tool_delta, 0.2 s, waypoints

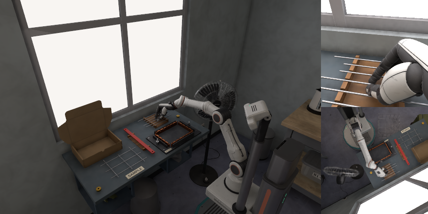R -32 1070 1600, -50 82 -27, -55 -6 83, 0, tips 21 56 176, 23 78 178, 9 62 105, -14 57 93, -30 56 84. Base. Camera 1101, 0 51 86, 100 0 0

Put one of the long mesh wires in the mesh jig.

R500500500t502515495i503486495m500499495r500500497l501500496
